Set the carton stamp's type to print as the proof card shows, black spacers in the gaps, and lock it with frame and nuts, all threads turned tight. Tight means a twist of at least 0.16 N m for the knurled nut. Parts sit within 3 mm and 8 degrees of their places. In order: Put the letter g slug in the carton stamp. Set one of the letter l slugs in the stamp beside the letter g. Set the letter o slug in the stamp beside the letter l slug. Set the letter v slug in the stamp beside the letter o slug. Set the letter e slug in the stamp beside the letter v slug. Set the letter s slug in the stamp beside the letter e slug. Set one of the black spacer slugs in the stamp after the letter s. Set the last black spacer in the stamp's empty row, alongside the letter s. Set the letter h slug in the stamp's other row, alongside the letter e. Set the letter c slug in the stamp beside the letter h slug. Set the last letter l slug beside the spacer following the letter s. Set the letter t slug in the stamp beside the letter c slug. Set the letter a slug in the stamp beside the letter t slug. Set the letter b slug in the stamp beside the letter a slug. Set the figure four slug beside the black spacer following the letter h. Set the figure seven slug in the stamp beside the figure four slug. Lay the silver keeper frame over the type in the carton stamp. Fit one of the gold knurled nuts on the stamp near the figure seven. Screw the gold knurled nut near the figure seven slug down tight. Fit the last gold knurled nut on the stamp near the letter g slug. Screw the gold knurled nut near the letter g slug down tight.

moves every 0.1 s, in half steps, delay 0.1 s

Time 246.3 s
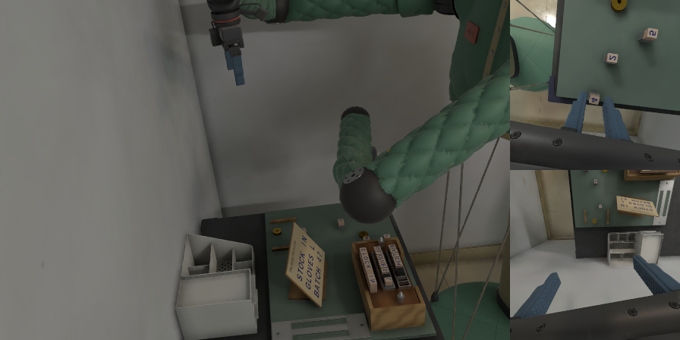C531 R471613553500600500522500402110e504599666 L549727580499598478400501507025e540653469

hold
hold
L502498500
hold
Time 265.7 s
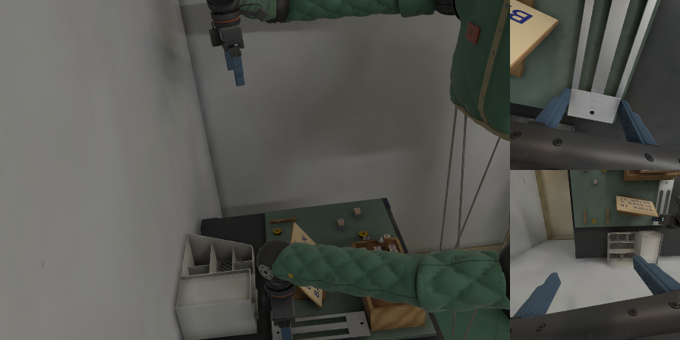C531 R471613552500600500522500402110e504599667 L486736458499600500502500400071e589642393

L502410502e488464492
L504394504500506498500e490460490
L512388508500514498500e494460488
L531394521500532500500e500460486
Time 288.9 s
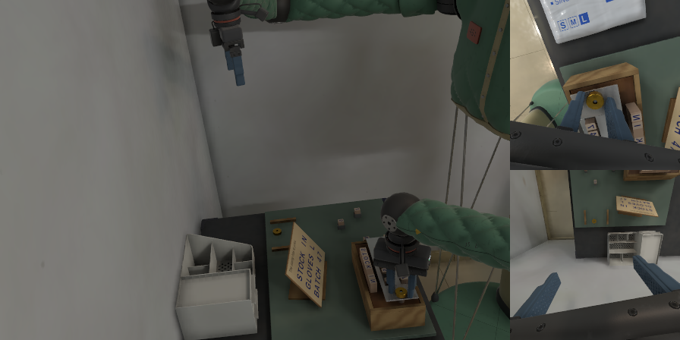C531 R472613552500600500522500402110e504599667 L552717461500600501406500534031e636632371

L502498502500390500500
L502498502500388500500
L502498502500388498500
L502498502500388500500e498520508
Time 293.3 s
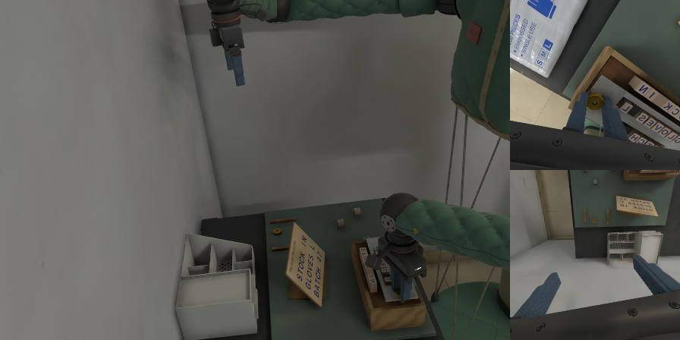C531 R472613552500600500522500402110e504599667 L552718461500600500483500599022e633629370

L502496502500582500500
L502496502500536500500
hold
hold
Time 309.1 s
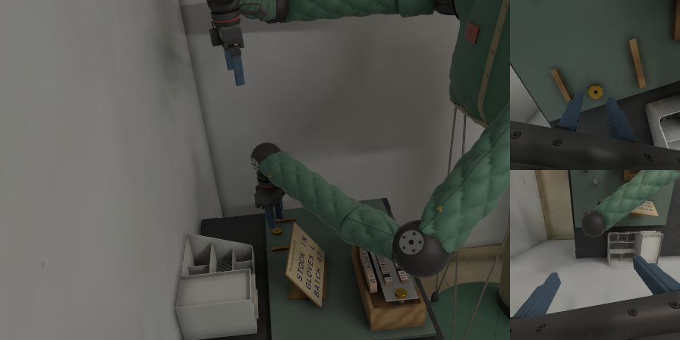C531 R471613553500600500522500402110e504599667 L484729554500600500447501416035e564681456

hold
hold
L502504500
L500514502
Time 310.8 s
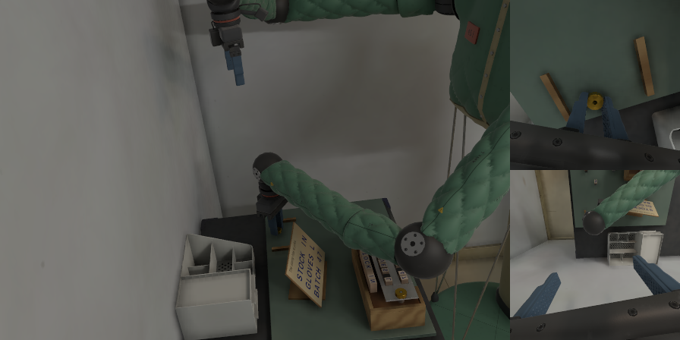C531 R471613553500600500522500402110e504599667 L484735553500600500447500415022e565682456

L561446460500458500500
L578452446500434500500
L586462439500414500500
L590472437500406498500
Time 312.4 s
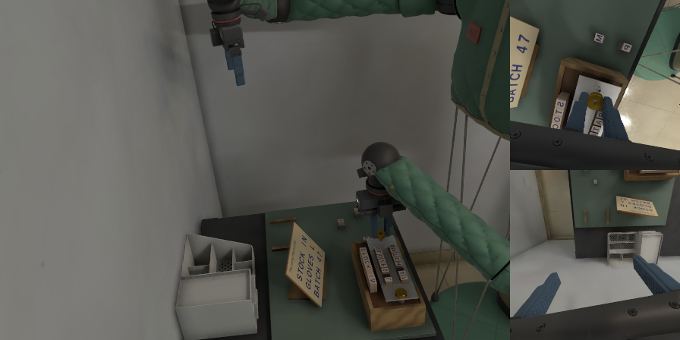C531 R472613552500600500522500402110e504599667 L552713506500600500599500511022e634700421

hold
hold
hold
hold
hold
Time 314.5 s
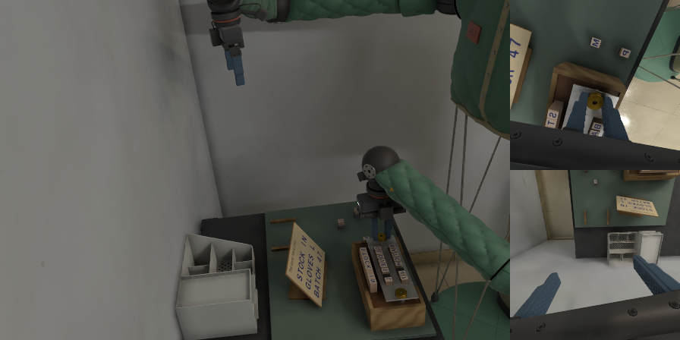C531 R472613552500600500522500402110e504599667 L551717510500600500600500509022e633701423

L502500500500546500500e454446445
L502502500500564500500
L502502500500572500500
L502502500500586500500e459452461
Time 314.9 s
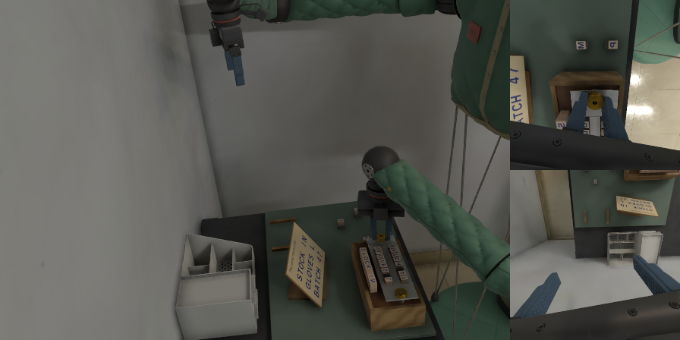C531 R471613552500600500522500402110e504599667 L551717510500600500596500471022e626692413

L502502500500602500500
L502502500500616500500
L502502500500620500500
L502502500500620500500e453440467
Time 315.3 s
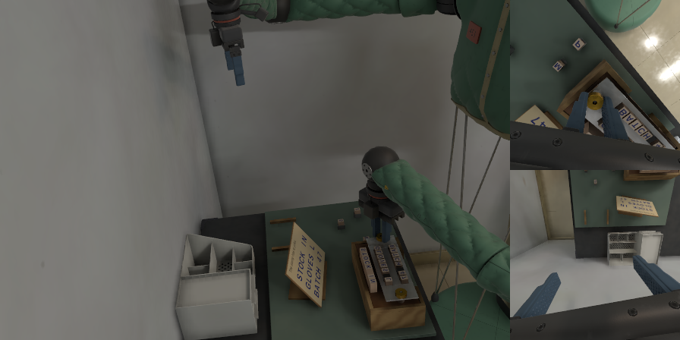C531 R471613552500600500522500402110e504599667 L552717510500600501536501407022e615678403

L502502500500618502500
L502502500500618502500
L502502500498620500500
L502502502498620500500
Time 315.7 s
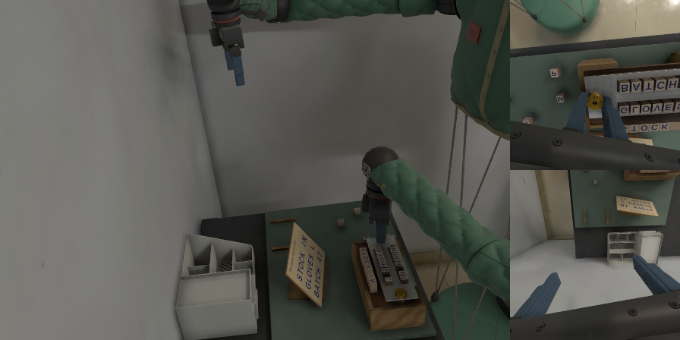C531 R472613552500600500522500402110e504599667 L552717510500600501451501413022e607667397

L502502502500620502500e460448485
L502502502500616502500
L502502502500618500500
L502502502498620500500
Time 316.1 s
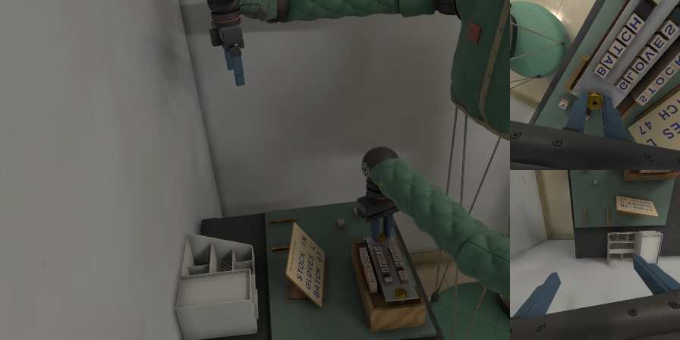C531 R472613552500600500522500402110e504599667 L551717510500600501403500474022e601658394

L502502502500616502500
L502502502500614500500
L502502502500610500500e464454497
L502500502500614500500
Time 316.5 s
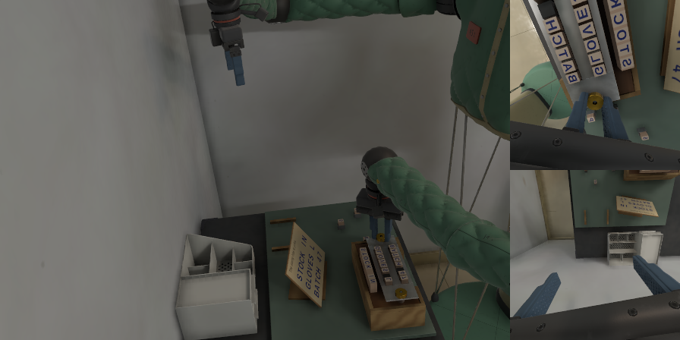C531 R472613552500600500522500402110e504599667 L551717510500600501425500566022e592646392

L502500502500612502500
L502500502500614502500
L502500502500612500500
L502500502500614500500
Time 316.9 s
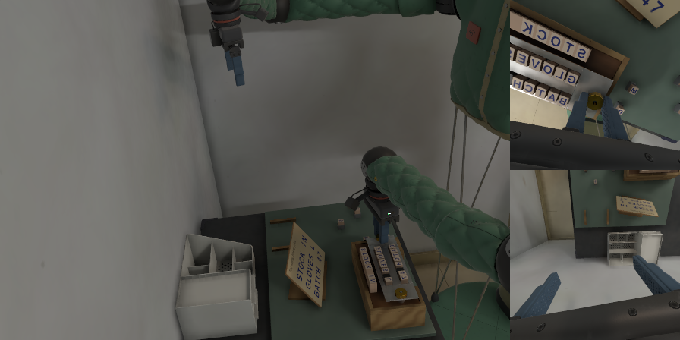C531 R471613552500600500522500402110e504599667 L551717510501600500500500600022e586636392

L502500502500614502500e464452507
L502500500500596502500
L502500500500556500500
hold
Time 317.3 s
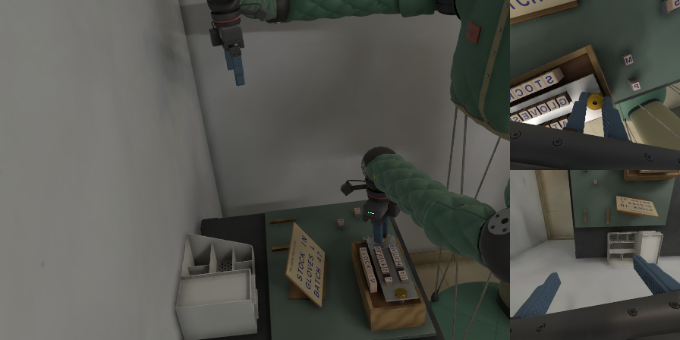C531 R471613552500600500522500402110e504599667 L551717510500600500561500580022e581629393

hold
L502498500500488500510
L502498500500470500509
L502496500500436500500
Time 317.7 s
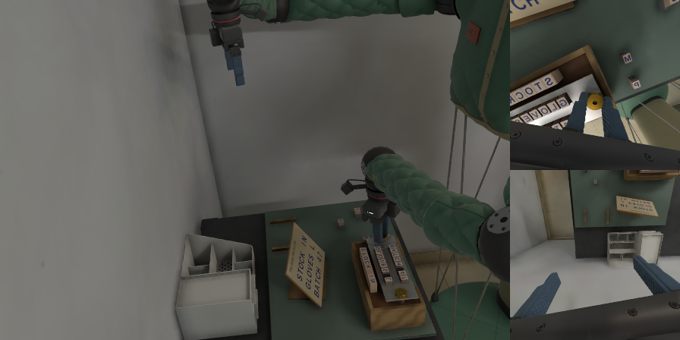C531 R471613552500600500522500402110e504599667 L551717510500600500554500584030e581629393

L502498502500404500500
L504498502500390500500
L504498500500386500500
L502498500500390500500
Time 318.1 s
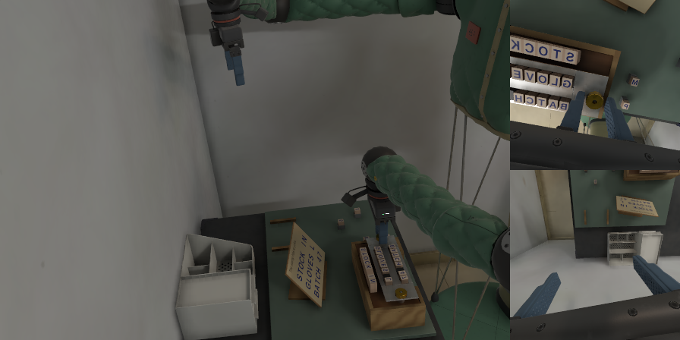C531 R472613552500600500522500402110e504599667 L552717510500600501479499598031e588639392

L500500502500388500500
L500500502498388500500e520540505
L502498500498388500500
L502498502500388500500
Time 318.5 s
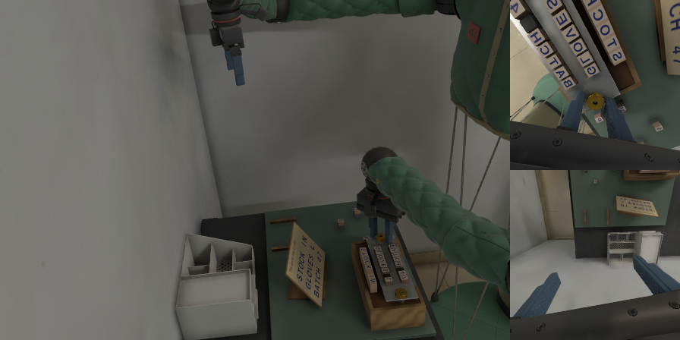C531 R472613552500600500522500402110e504599667 L551717510500600500418500557031e592646392

L502498502500388500500
L502498500500386500500
L502498500500384500500e526542511
L502498500500384500500
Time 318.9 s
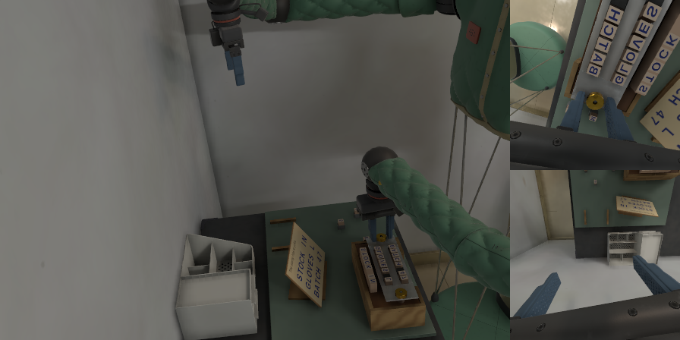C531 R472613552500600500522500402110e504599667 L552717510500600501407501464031e601658394

L500498502498384500500
L502500502500384500500
L502498502500384500500
L502498500500382500500e531548523
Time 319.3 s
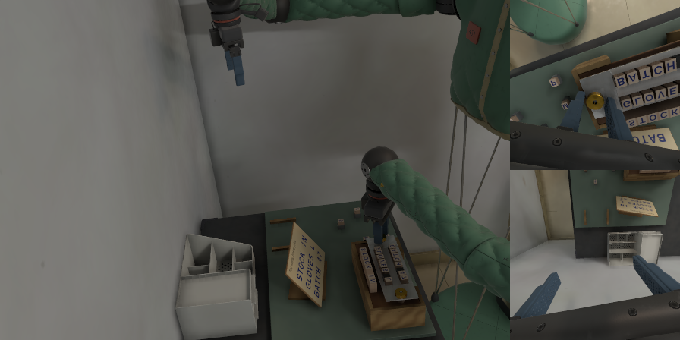C531 R471613552500600500522500402110e504599667 L552717510500600501470501405031e609669398

L502498502500382500500
L502498502500384500500
L502498502498382500500
L502498500498384500500e533552537
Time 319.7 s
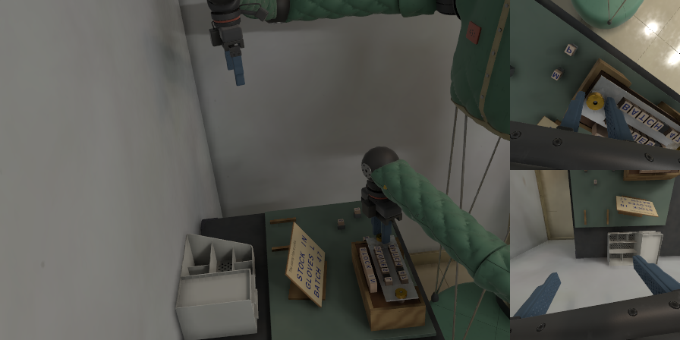C531 R472613552500600500522500402110e504599667 L551717510500600501556500417031e617681405

L502498500500384502500
L500498500498384502500
L502500502500384500500e538562557
L502500502500418500482
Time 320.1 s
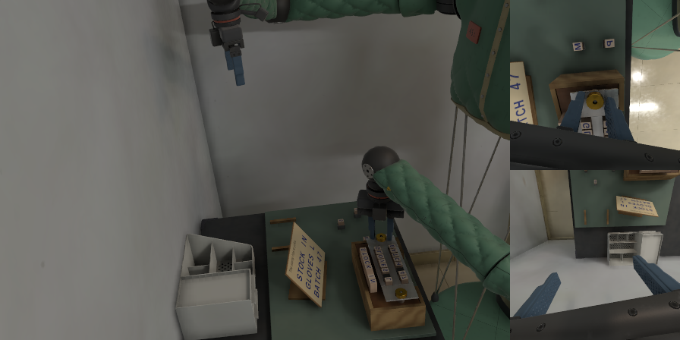C531 R472613552500600500522500402110e504599667 L551717510500600500600500492031e627694415

L502498500498476500500
L500496500498536502500
L500498500500584502500
L502498500500612500500e449438449
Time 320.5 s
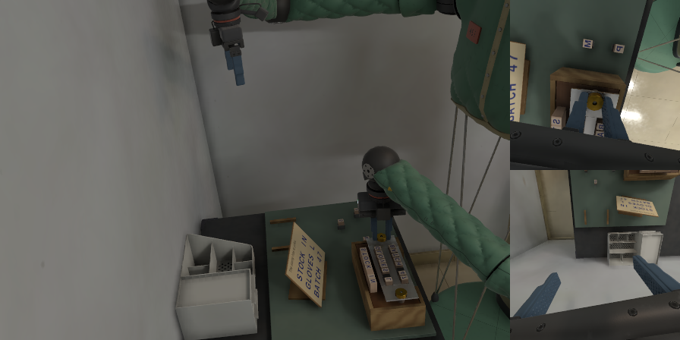C531 R472613552500600500522500402110e504599667 L552717510499600500597501475023e625692412

L502498500500620500500
L502498500500622500500
L502498500500620500500
L502498500500618500500e451438467
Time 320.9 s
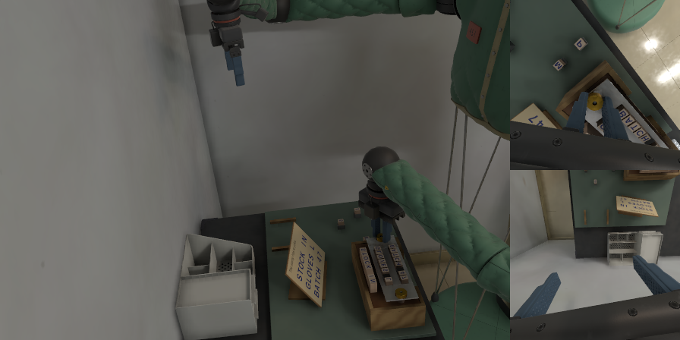C531 R471613552500600500522500402110e504599667 L552717510500600501540501408022e616679403

L500498500500618500500
L500498500500618500500
L500498502500618502500
L500498502500618502500
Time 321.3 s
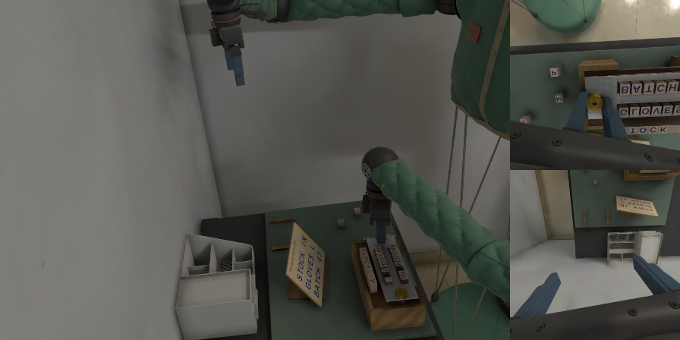C531 R472613552500600500522500402110e504599667 L552717510500600500465501406022e609669398

L500498502500622502500e457446483
L502498502500618500500
L502498502500620500500
L502498504500618502500
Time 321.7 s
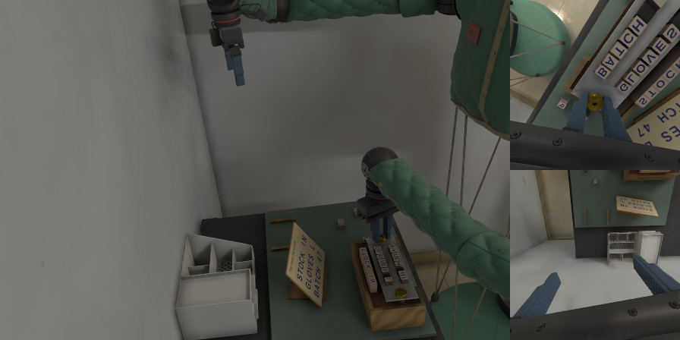C531 R471613552500600500522500402110e504599667 L551717510500600500402500482022e599656394

L502498504500614502500
L502498504500610500500e464452495
L504498504500610500500
L504498504500612500500
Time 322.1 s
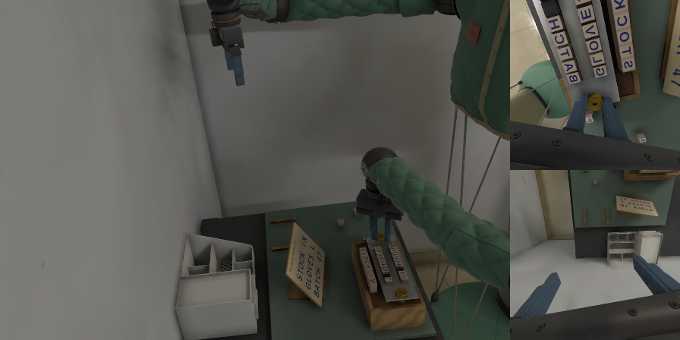C531 R471613552500600500522500402110e504599667 L551718510500600500422500563022e592645392

L504498502500612500500
L504498502500614500500
L504498502500612500500
L504498502500612500500
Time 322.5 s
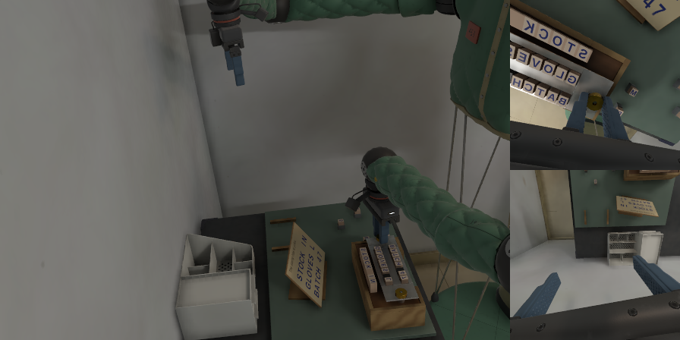C531 R471613552500600500522500402110e504599667 L551718510500600500487500599022e588639392

L504496502500610500500e462452509
L504496502500602500500
L504496500498562500500
L504496500498524500500
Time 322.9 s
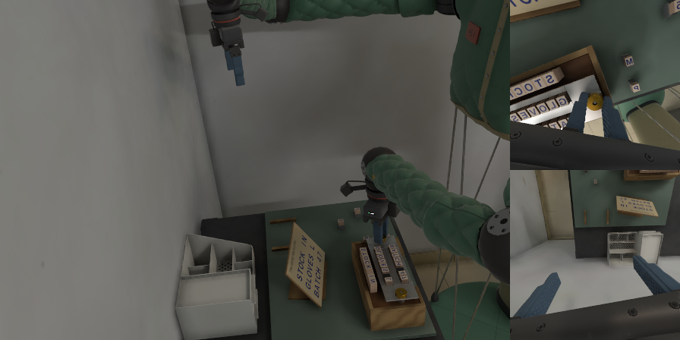C531 R471613552500600500522500402110e504599667 L551718510500600500561500579022e580628393

L504496500500504500500
hold
hold
L502496500500486500510
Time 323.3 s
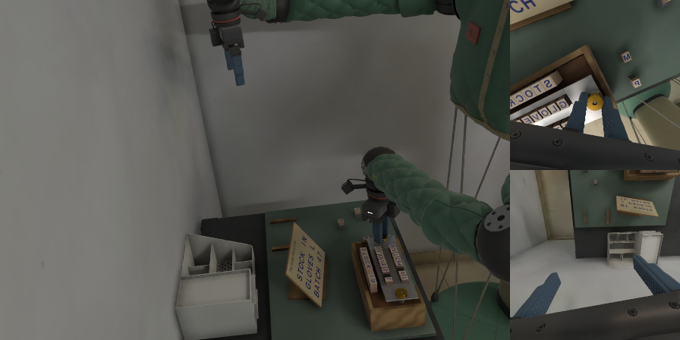C531 R472613552500600500522500402110e504599667 L552718510500600500563500578022e580628393

L502496500500468500509
L502496500500436500500
L502498502500406500500
L502500500500392500500
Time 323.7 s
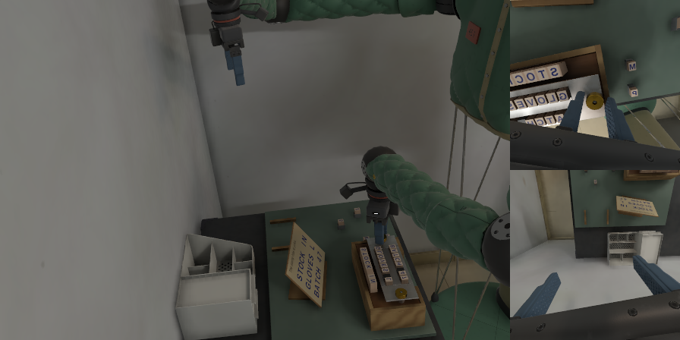C531 R472613552500600500522500402110e504599667 L552717510500600500522500598031e584633392

L502500500500386500500
L502500500500388500500
L502498500500390500500e524540503
L502498502500388500500
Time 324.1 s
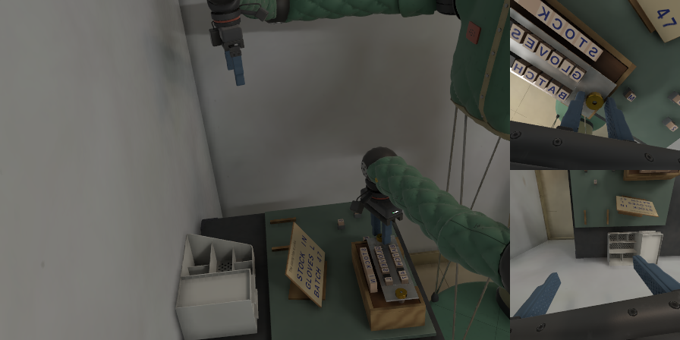C531 R472613552500600500522500402110e504599667 L552718510500600501449500586031e589641392

L502498502498390500500
L502500502498390500500
L500498500500386500500
L502498500500386500500e526540509
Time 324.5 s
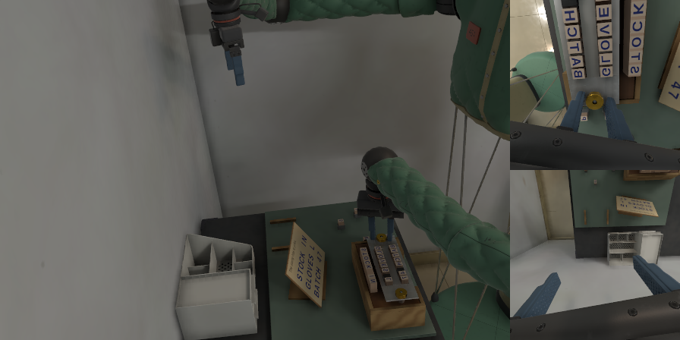C531 R472613552500600500522500402110e504599667 L552718510500600500402500518031e595651393

L502498502500384500500
L502498502500384500500
L502500500500384500500
L502498500498382500500
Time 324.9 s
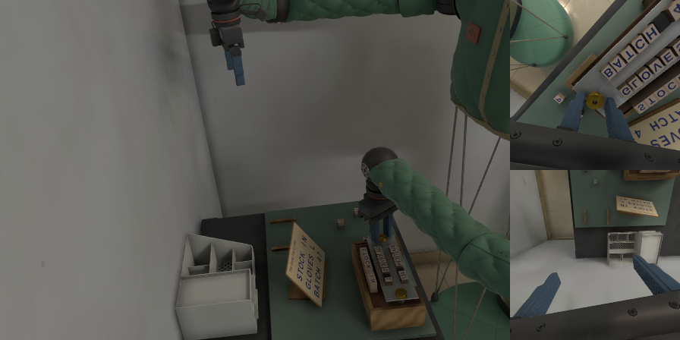C531 R472613552500600500522500402110e504599667 L552718510500600501432501427031e605663396

L502498502498384500500e527546521
L502498502500384500500
L502498502500384500500
L502498502500382500500
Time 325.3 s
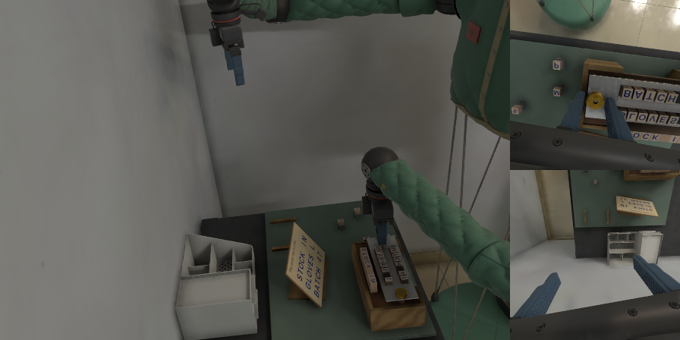C531 R472613552500600500522500402110e504599667 L552717510500600501514501401031e613674401

L502498500500384502500e535552531
L502500500498382502500
L502498502498382500500
L502498502500384500500e537558547
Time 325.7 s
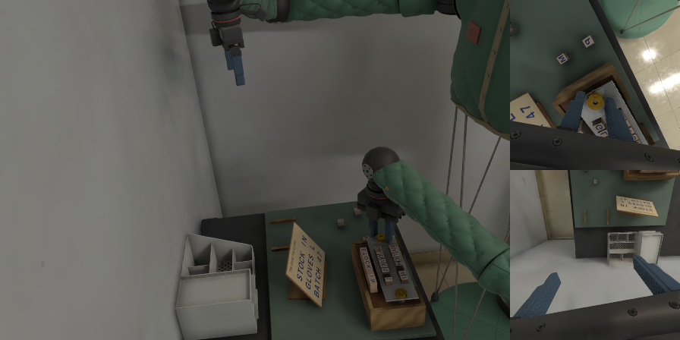C531 R472613552500600500522500402110e504599667 L552718510500600500580500440031e619684406

L500498500500384500500
L502498500500416500482
L502498502498476502500
L502498500498536502500
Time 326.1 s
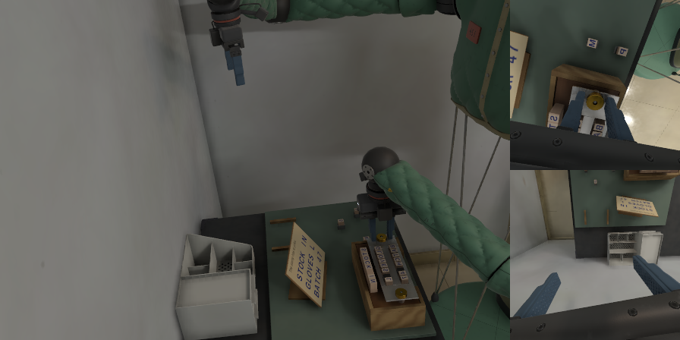C531 R472613553500600500522500402110e504599667 L552717510500600500600500505023e628696416

L500498500500586500500e457450457
L500498500500610500500
L500498500500616502500
L502498500500618500500e449438457
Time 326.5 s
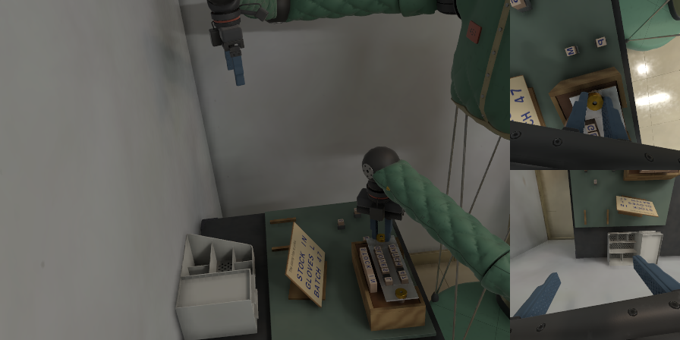C531 R471613552500600500522500402110e504599667 L552717510500600501577501436022e620684407

L500498500500620500500
L500498500500622500500
L500498500500620502500
L500498500500620502500e455442475
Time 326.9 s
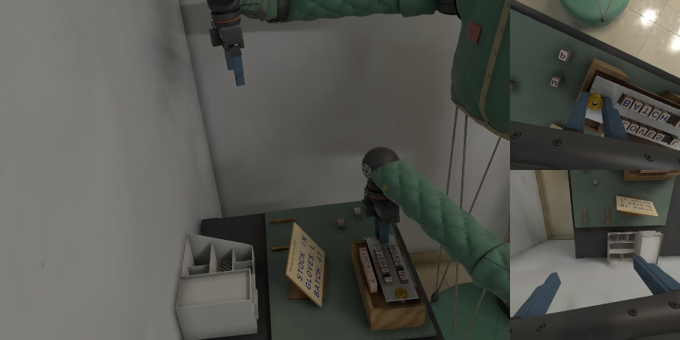C531 R472613552500600500522500402110e504599667 L552718510500600501509501400022e613675401

L500498502500620502500
L500498502500618502500
L500498502500620502500
L500498502500618502500
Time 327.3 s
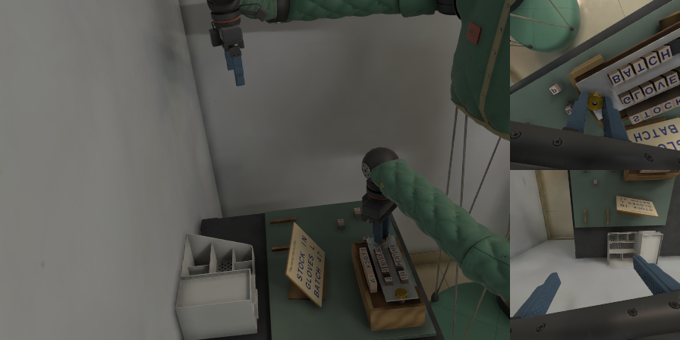C531 R472613552500600500522500402110e504599667 L552718510500600501420501441022e603661395

L502498504500618502500e460448491
L502498504500616502500
L502498504500618500500
L502498504500614500500
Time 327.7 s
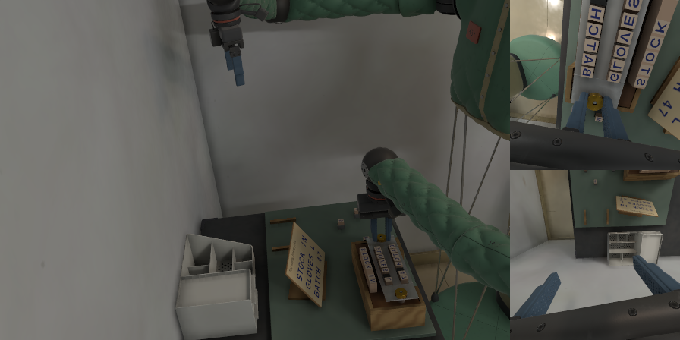C531 R471613552500600500522500402110e504599667 L551718510500600500403500524022e596650393

L504498504500614500500
L504498504500614500500
L504498504500614500500e464452499
L504498502500616500500
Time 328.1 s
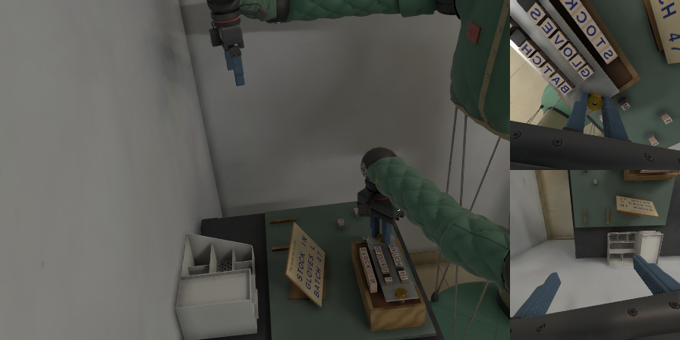C531 R471613552500600500522500402110e504599667 L551718510500600500455500589022e589641392

L504498502500612500500
L504498502500614500500
L504498502500612500500
L504498502500606500500e464452507
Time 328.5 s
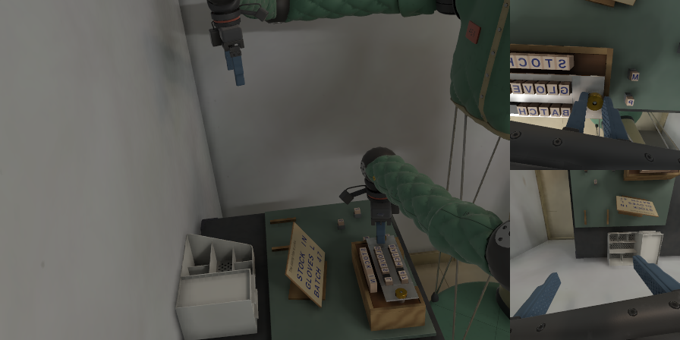C531 R471613552500600500522500402110e504599667 L551718510500600500528500596022e584634393

L504498500500564500500
L504498500500522500500
hold
hold
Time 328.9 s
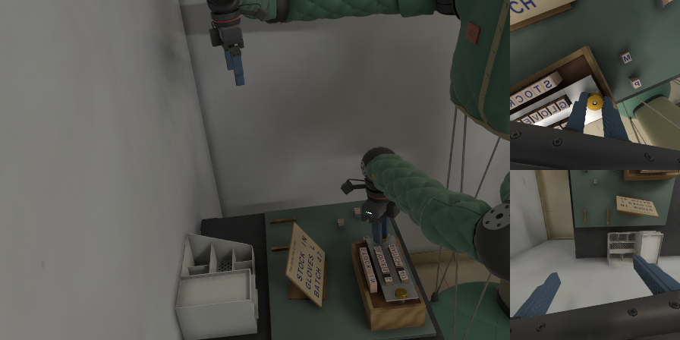C531 R471613553500600500522500402110e504599667 L551718510500600500563500577022e579627393

L504498500500486500510
L504498500500468500509
L504498500500434500500
L502498500500404500500
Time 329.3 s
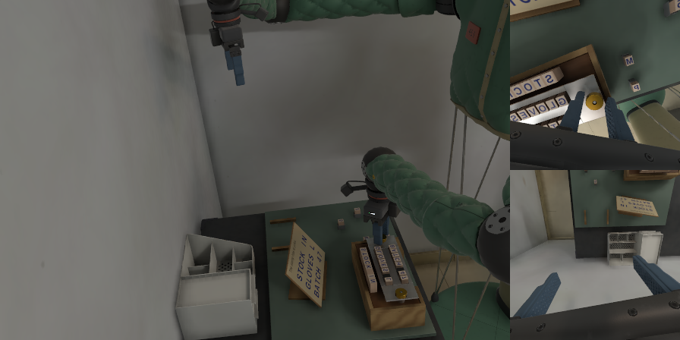C531 R472613552500600500522500402110e504599667 L552718510500600500549500587032e580628393

L502498500500390500500
L502498500500388500500
L502498500500388500500
L502500502500388500500
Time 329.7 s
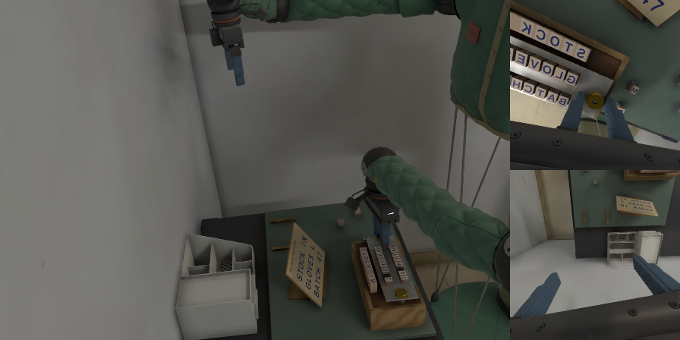C531 R472613552500600500522500402110e504599667 L552718510500600500468500595031e587638392

L502500502500388500500e524540505
L502498500500388500500
L500498500498388500500
L502500502498386500500
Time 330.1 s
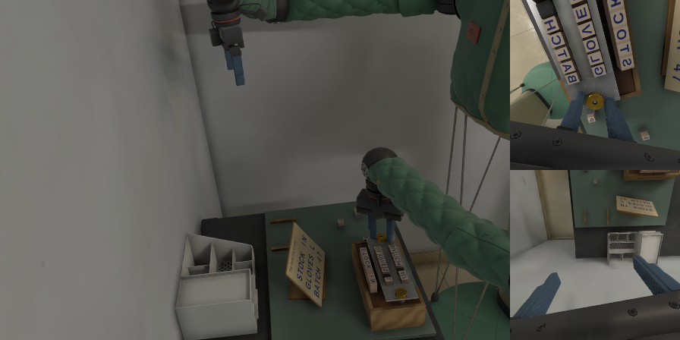C531 R472613552500600500522500402110e504599667 L552718510500600501408500539031e594647392

L502498502500386500500
L502498502500386500500
L502498500500384500500e526542513
L502498502500382500500
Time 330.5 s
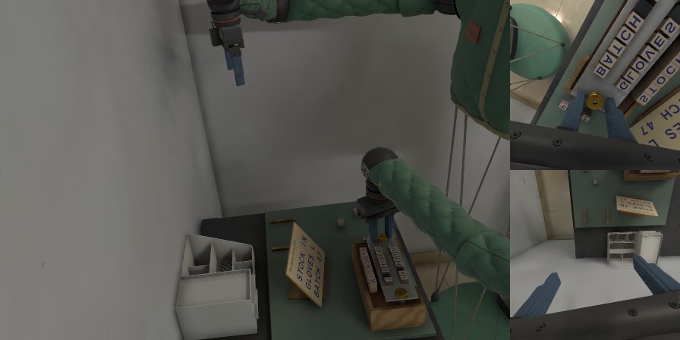C531 R472613552500600500522500402110e504599667 L552718510500600501417501444031e602660395

L502498502500382500500
L502498502500382500500
L502498500498384500500
L502500500498382500500e529548523
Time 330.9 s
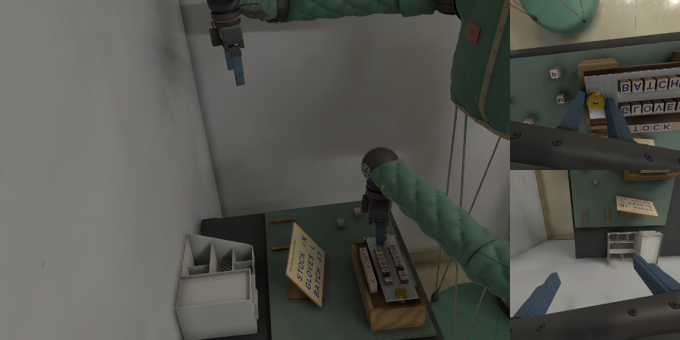C531 R472613552500600500522500402110e504599667 L552718510500600501491501400031e610671399

L502498502500382502500
L502498502500382502500
L502498500500382500500
L500498500500384500500e535556541
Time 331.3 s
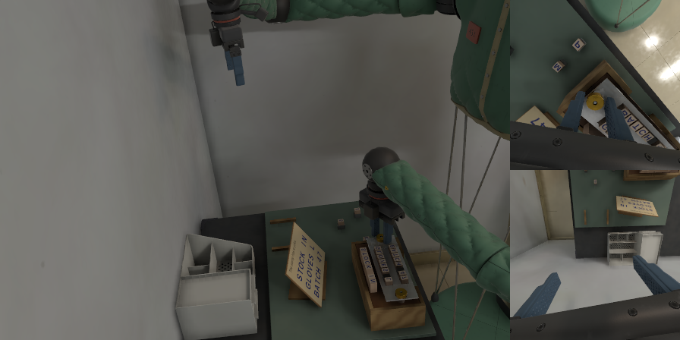C531 R472613552500600500522500402110e504599667 L552718510500600501565501424031e617680404

L500498502500384500500
L502498502498382500500
L504498500498416500482e527544541
L502498500500478502500
